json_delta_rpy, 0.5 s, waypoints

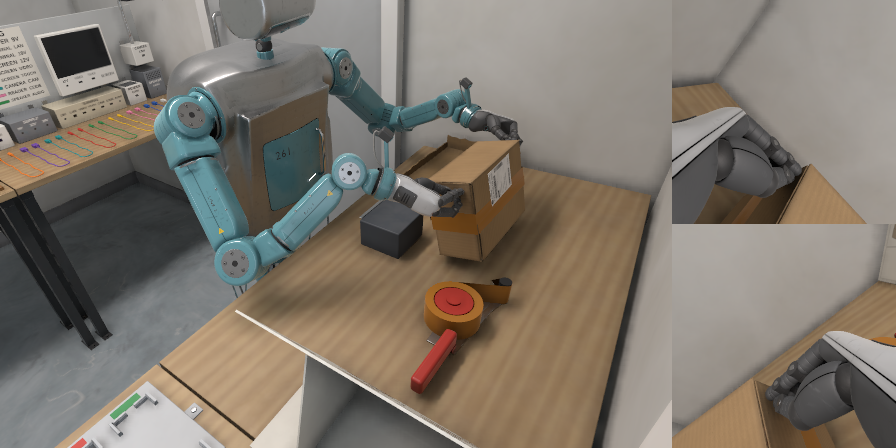R 569 25 200, 34 90 -27, 87 -41 -28, 0, tips 12 47 120, 23 50 125, 3 54 126. L 574 313 201, 60 -78 -15, -75 -62 22, 0, tips 12 -50 121, 22 -52 126, 4 -54 126. Base. Camera 854 -673 645, -54 62 -57, 78 62 -6

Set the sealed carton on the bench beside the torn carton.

{"right": {"position": {"x": -1.7, "y": 2.7, "z": -18.6}, "rotation": {"roll": 0.2, "pitch": -0.3, "yaw": 0.8}, "grip": 0.01, "thumb": {"thumb_x": 3.9, "thumb_y": 15.5, "thumb_z": -6.9}, "index": {"index_x": -2.5, "index_y": -13.7, "index_z": -6.1}, "middle": {"middle_x": 0.9, "middle_y": -8.1, "middle_z": -4.1}}, "left": {"position": {"x": 1.0, "y": -2.5, "z": -19.3}, "rotation": {"roll": -0.3, "pitch": -0.2, "yaw": -0.6}, "thumb": {"thumb_x": 3.7, "thumb_y": 1.6, "thumb_z": 0.4}, "index": {"index_x": -1.3, "index_y": 8.0, "index_z": -3.0}, "middle": {"middle_x": 0.6, "middle_y": 4.5, "middle_z": -1.9}}}
